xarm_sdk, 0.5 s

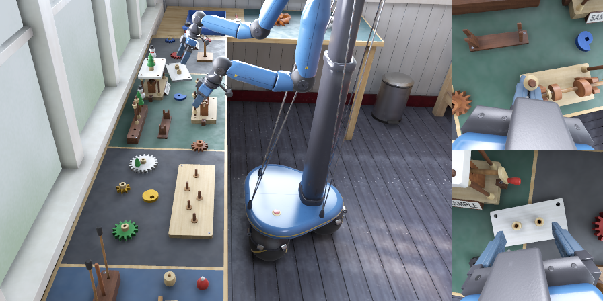R 606 -348 904, 42 12 -90, 29 -96 0, 94. L 497 144 913, 47 -16 -87, -33 -94 0, 8. Base. Camera 398 1642 1774, -2 -80 -59, -100 0 3
right.set_servo_cartesian([605.8, -347.6, 904.4, 179.9, -26.0, 16.8])
right.set_gripper_position(850)
left.set_servo_cartesian([496.9, 144.0, 912.9, -179.8, -29.8, -19.6])
left.set_gripper_position(69)
base.move(0.0, 0.0, 0.0)

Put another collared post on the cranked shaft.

right.set_servo_cartesian([605.2, -347.8, 904.7, 179.9, -26.1, 16.8])
left.set_servo_cartesian([495.1, 142.8, 903.3, -179.9, -30.8, -19.6])
left.set_gripper_position(0)
base.move(-0.1, -0.2, 0.0)
